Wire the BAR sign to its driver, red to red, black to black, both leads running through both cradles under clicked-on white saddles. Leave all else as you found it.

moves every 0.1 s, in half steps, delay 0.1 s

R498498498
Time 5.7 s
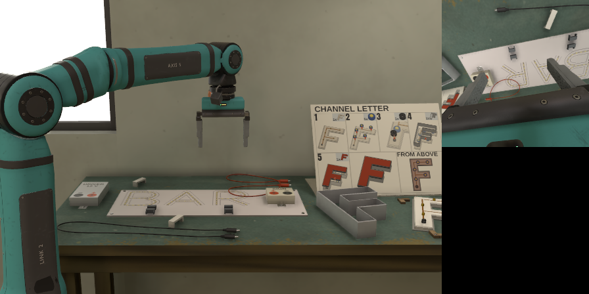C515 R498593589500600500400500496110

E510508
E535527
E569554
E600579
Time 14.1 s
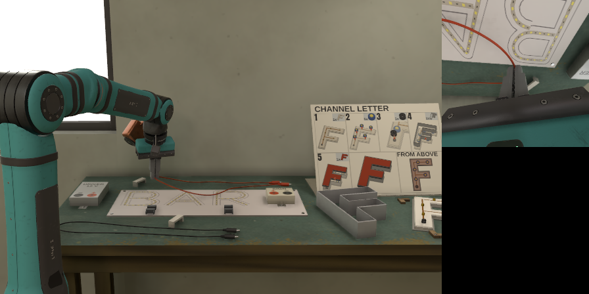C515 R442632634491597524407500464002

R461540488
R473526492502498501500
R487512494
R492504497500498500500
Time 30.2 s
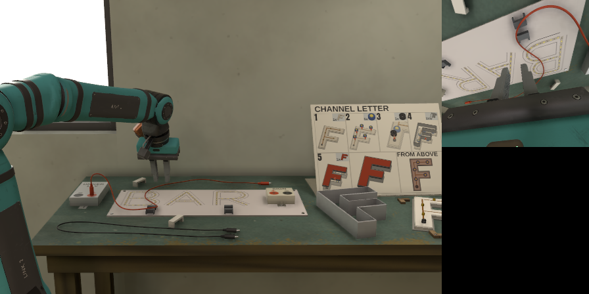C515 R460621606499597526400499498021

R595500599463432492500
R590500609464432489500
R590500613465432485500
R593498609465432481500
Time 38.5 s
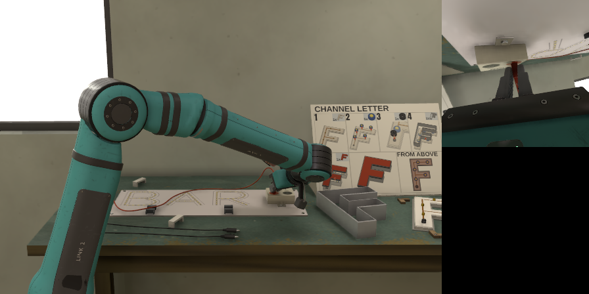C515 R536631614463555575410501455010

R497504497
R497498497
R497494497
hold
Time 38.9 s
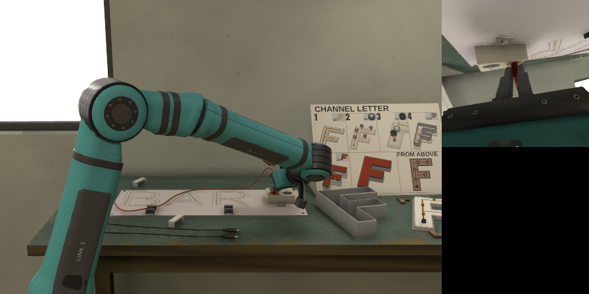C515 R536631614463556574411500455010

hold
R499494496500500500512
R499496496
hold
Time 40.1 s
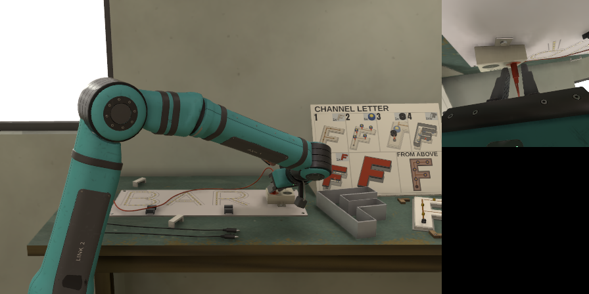C515 R536631613463557574411500455022

R511466462499506498500
R511458445495512498500
R494456429487528494500
R472462427480542493500
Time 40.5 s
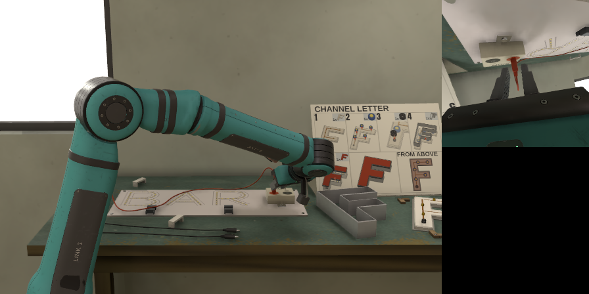C515 R538626607467558574409500459022

R431476446474554492500
R399492469469562495500
R376506493468564496500
R368514502468562497500
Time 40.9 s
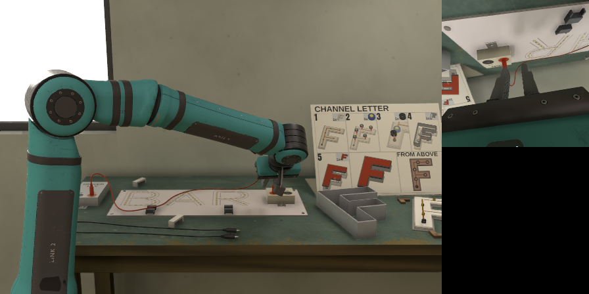C515 R525623598493571570400499492022

R373516508470558501500
R380516508473554504500
R391514513474552507500
R405512527476552508500
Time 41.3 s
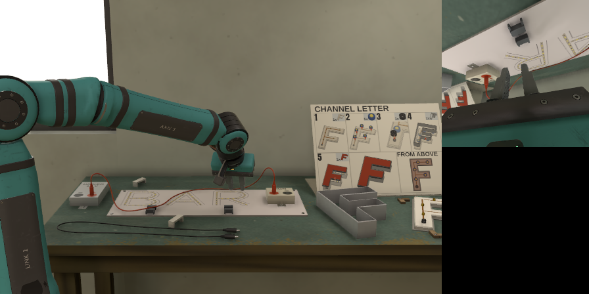C515 R503626600515583554404500527022

R418512542477554511500
R440508571476558515500
R462504601476562520500
R485502628476566523500
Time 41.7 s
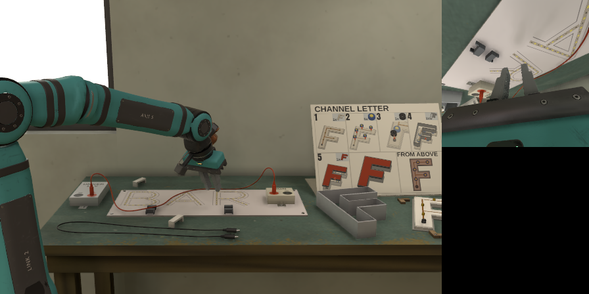C515 R489628609524591534418500557022

R497502639477566524500
R517502631478566526500
R542504615482566528500
R573508590486566530500
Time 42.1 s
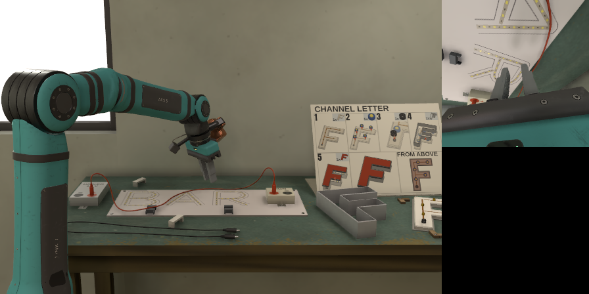C515 R490629633518598511447500585022

R596512567491562529500
R595512545494552525500
R574510530497538518500
R542502514497522510500
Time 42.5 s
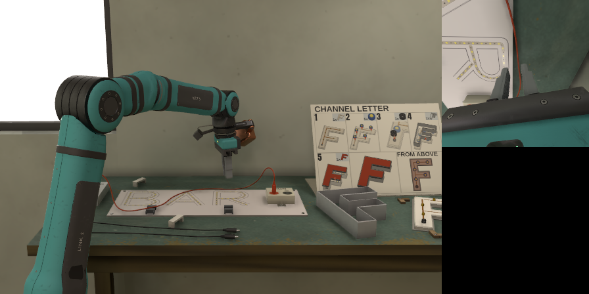C515 R506632645503600501481500598022

R518498503499510504500
hold
hold
hold
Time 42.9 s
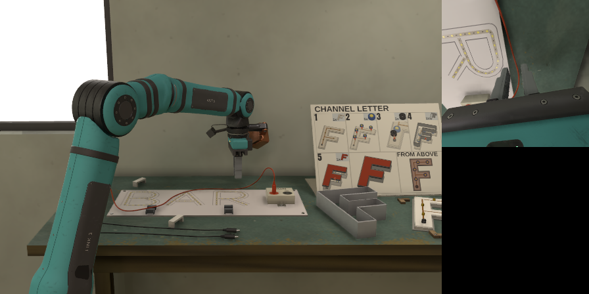C515 R509632647500600500488500599022

R506504501
R514512502500502500500
R524524503500504500500
R526530503500506500500
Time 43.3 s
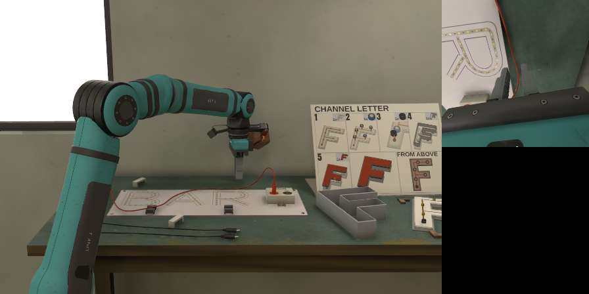C515 R511634647500600500489500599022

R520534502
R512530499
R504522498
R502514498
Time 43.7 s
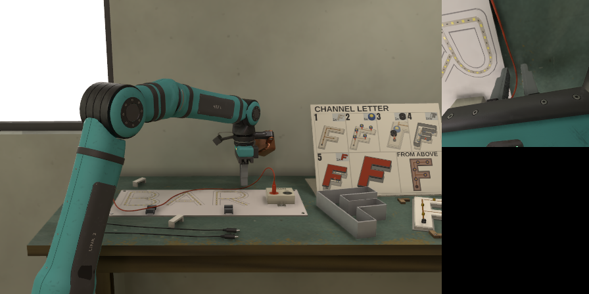C515 R515640648500600500491500600022

hold
hold
hold
R498496498502502500478
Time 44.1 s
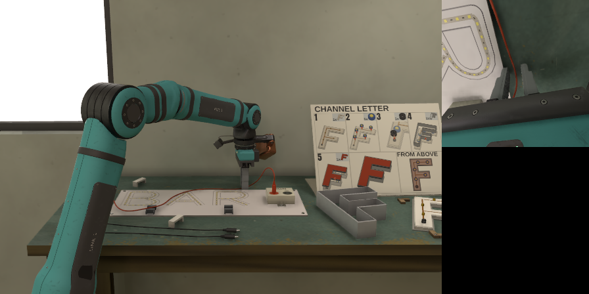C515 R515641648500600500491500600022

hold
hold
hold
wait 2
R496488498500500496500
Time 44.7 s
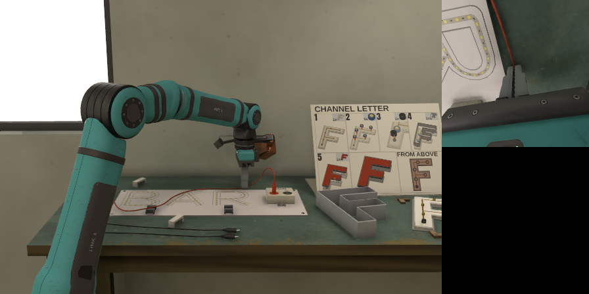C515 R515641648500600500492500600002

R495478494501502492500
R490468477501504484500
R484466456500506476500
R474474430501508472500
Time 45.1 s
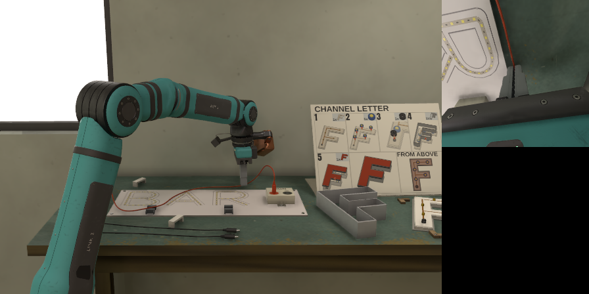C515 R514638644508600501494500600002

R465484412501508470500
R461492397500508469500
R459496392499508469500
R459498391500508469500
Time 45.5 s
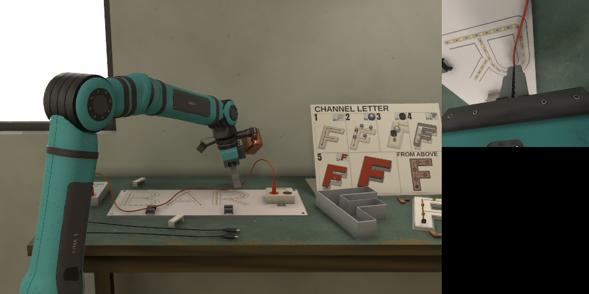C515 R508636628527596500499500600002

R458498393499508468500
R457498392498508470500
R458498393496510471500
R465498398497510472500
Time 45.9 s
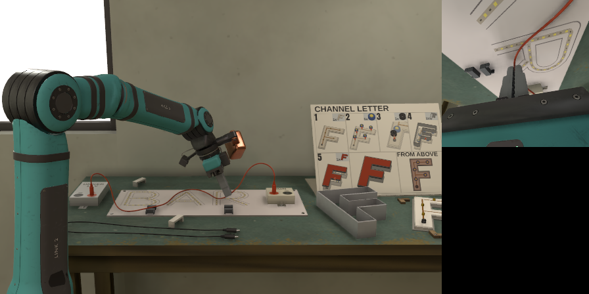C515 R500636609544590498504500600002

R475498410498508475500
R495500431498504481500
R515500456499504488500
R538502479
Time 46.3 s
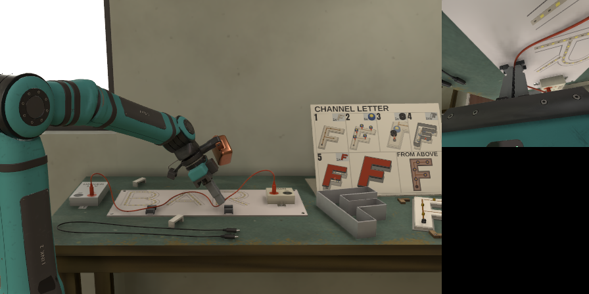C515 R499636596555583495508501600002

R551500493
R555500497501496507500
R552502500501492516500
R546506503502486535500
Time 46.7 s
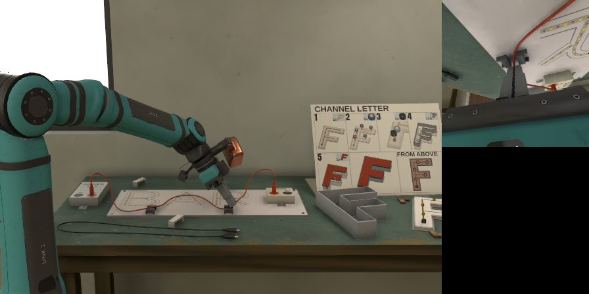C515 R508637595552585496507501600002

R539510506501482552500
R532514507500478564500
R527514507499478569500
R519510507499480557500
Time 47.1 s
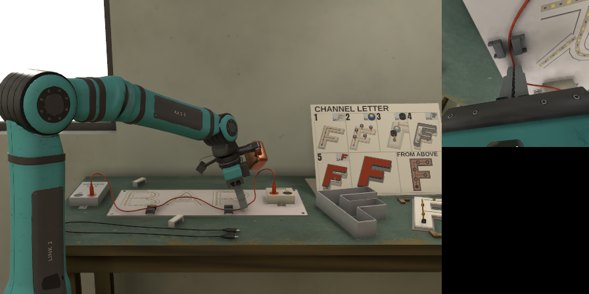C515 R514640596520598500494501600002

R513506506499486541500
R504500501499492522500
hold
hold
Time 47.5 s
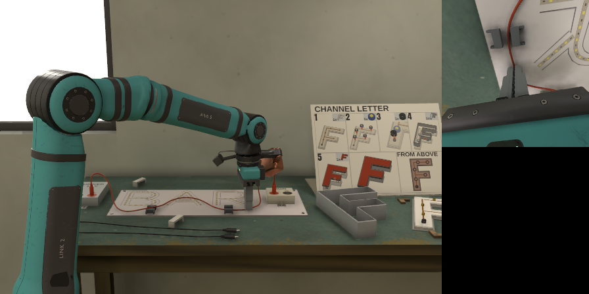C515 R516641597500600500488500599002

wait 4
R500500500
hold
hold
R498498498500500500500
hold
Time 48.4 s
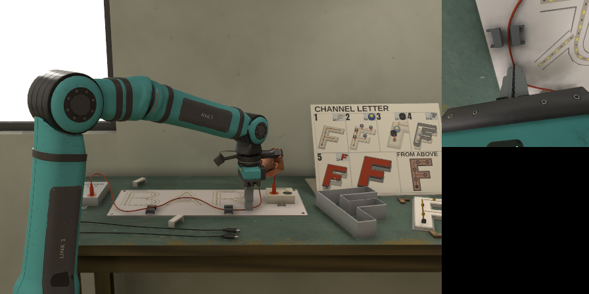C515 R516641597500600500488500599002

hold
R496498499500476500540
R492498501500454500540
R490498500500436500540
R488496499500436500500
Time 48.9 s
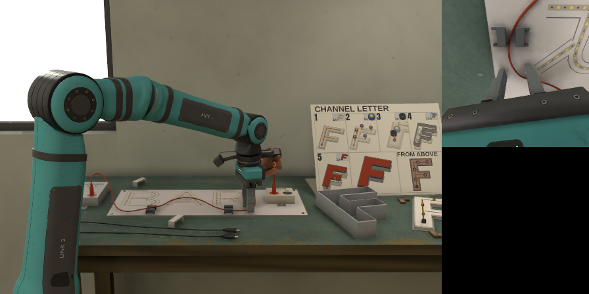C515 R516641598500600500466500594050

R492496499500456500500
R496496500500478500500
hold
hold
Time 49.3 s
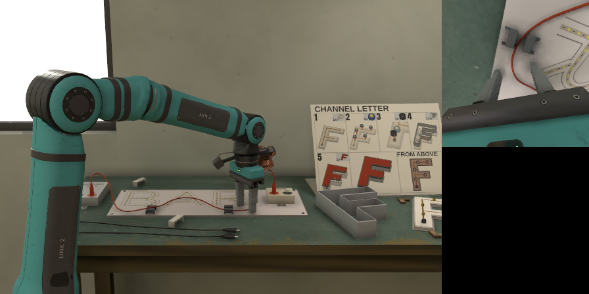C515 R515641598500600499448501585052

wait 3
R496492495
R491484495
R482468491
R473454491500504500500
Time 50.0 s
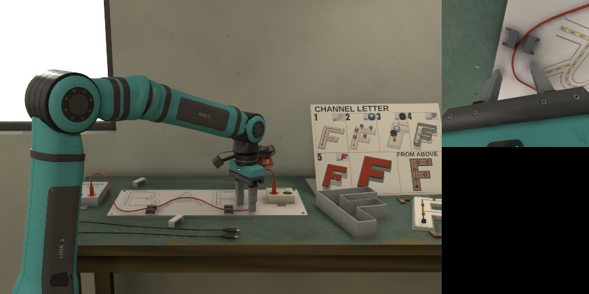C515 R514639597500600499448501585052

R449446488500510500500
R426448488500516500500
R394460488500522500500
R372474488502526501500
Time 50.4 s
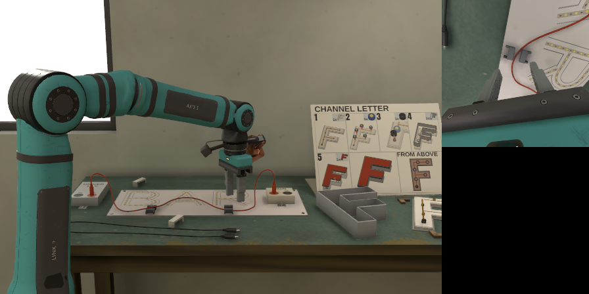C515 R502630595500600499456501590052

R359486488502530501500
R355492486502532501500
R353496485500532500500
R353498486500532500500
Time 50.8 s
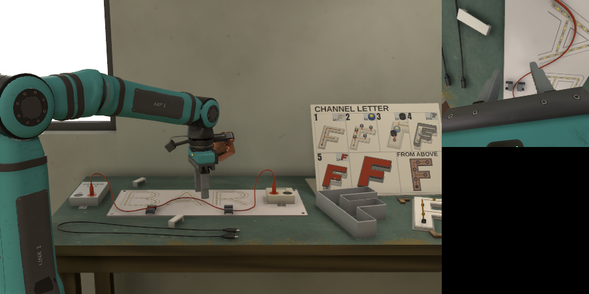C515 R477629593501600500473500596052

R352500487499532502500
R355502486501532502500
R362506487502530502500
R373512487502528500469
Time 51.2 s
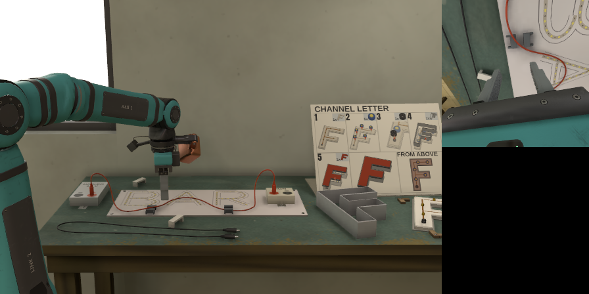C515 R451629591501600500493500600052

R400514492500522502500
R430512493500516502500
R462508496
hold
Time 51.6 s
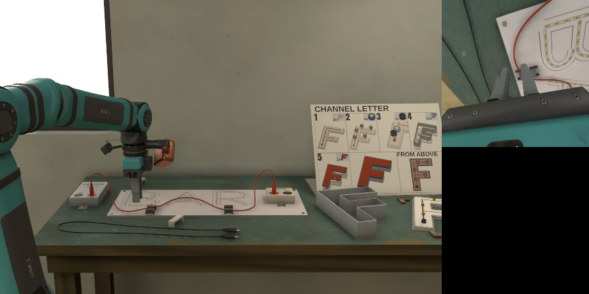C515 R437632590501600500504500600021

hold
hold
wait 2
R500504500500502500500
R500512500
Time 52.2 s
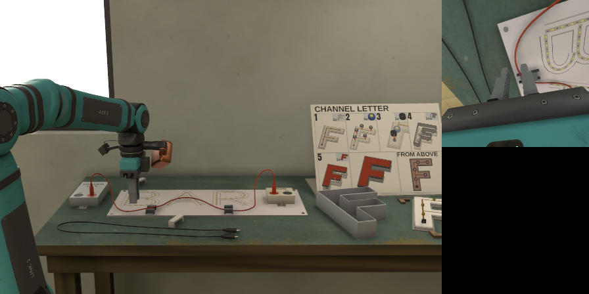C515 R436632590500600500504500600021

R500524500500504500500
R498530500
R498530500
R498526500500502500500
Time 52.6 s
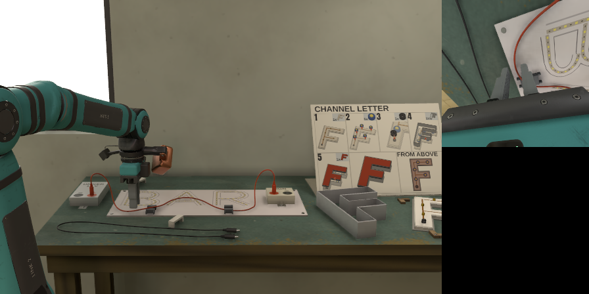C515 R436637590500600500506500600021

R500518498
R500512498
hold
hold
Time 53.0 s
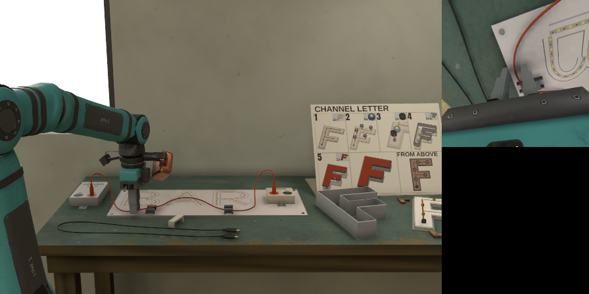C515 R436640590500600500507500600021

hold
R500498498500500500479
hold
hold
hold
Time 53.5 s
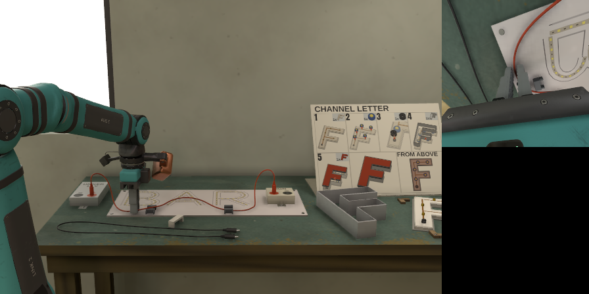C515 R436640590500600500507500600002

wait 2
R496498502500498500500
R490498507500496500500
R483496515500492500500
R477496519502492500500
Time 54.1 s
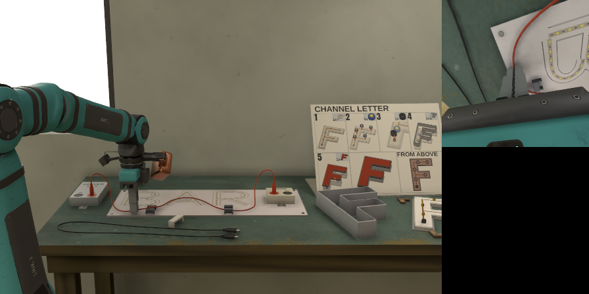C515 R435640592500600500504500600002

R471496519502496500500
R466500515502504500500
R466502511500512500500
R468504505500516500500
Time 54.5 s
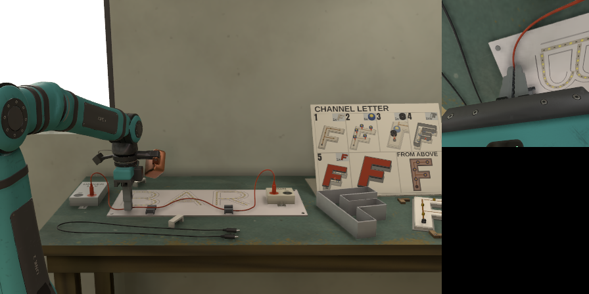C515 R430640595501600500505500600002

R474502501500514502500
R482502499500512502500
R490500499
hold
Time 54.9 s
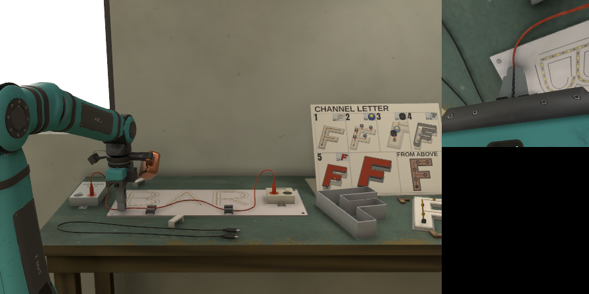C515 R426641595500600500513500599002

hold
hold
R503498494500516500540
R507498491500532498540
R510496486500544498540
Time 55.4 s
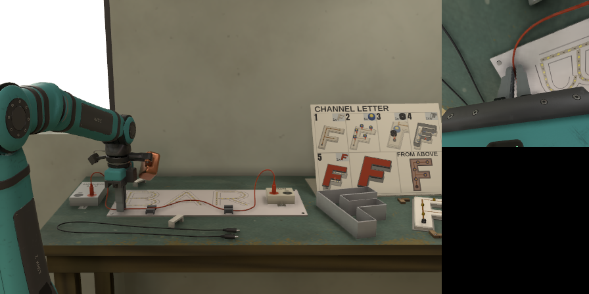C515 R426641595500600500521500598028

R510496488500544498524
R505496490500532500500
R502498495
hold
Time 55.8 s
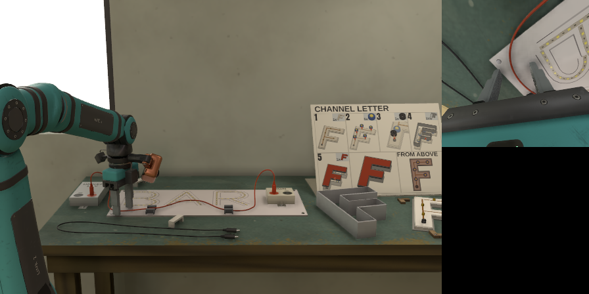C515 R428641593500600500541500591052

hold
R503492497
R508482494
R517462490499498498500
R530444484498498495500
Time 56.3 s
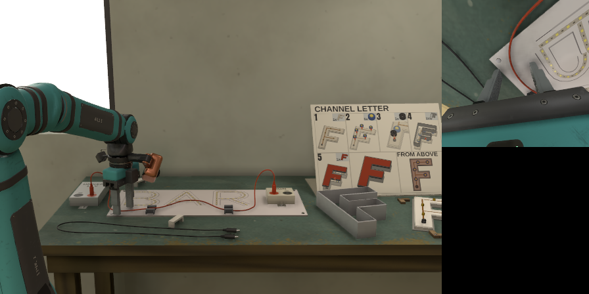C515 R428639593500600500541500591052

R557432475495494485500
R584430462490492476500
R612442451487488466500
R629456443486486461500
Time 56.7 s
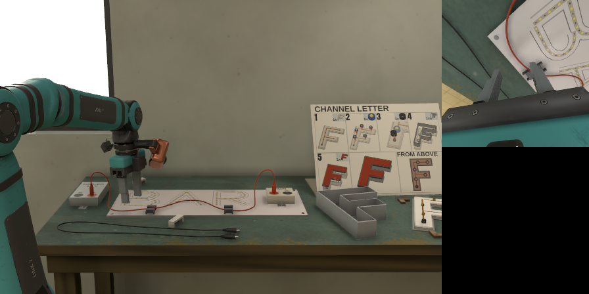C515 R439628588510599496538500593052

R639470437484486458500
R645476436484486456474
R647482435486486455500
R647484436486484453500
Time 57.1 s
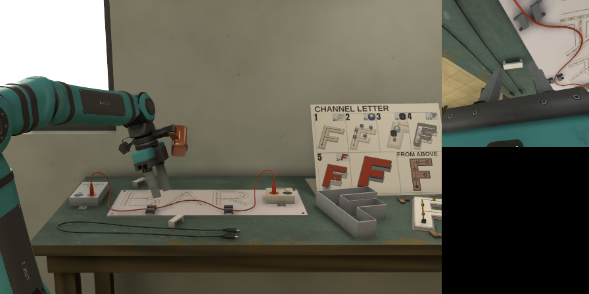C515 R464623578534593489530500595029

R645490436488484454500
R640500437489484455500
R628526441490486455500
R610548449492486457500
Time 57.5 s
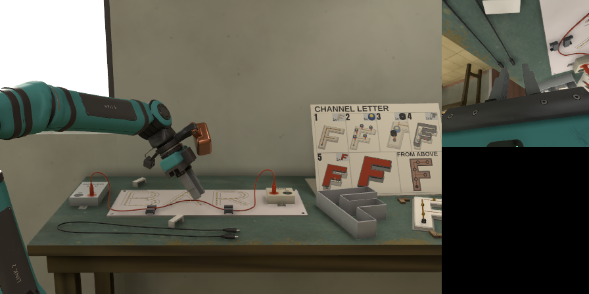C515 R489622567558580488521500598026

R584558463494488464500
R556550474495490475500
R529530485497494485500
R511512493
